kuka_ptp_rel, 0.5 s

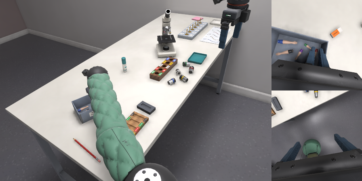R joints 116 54 -100 101 -73 98 -133, 762 -325 309, 0 0 -100, 0 -100 0, 110. L joints 86 10 -88 39 84 -56 18, 1174 50 49, 47 -22 -85, -23 -97 12, 13. Torso joints 548. Camera 497 421 641, 59 -53 -61, -71 -70 -8

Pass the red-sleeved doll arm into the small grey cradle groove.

L: PTP_REL {A1 -1.39, A2 1.13, A3 1.65, A4 1.42, A5 1.34, A6 0.77, A7 -3.46}
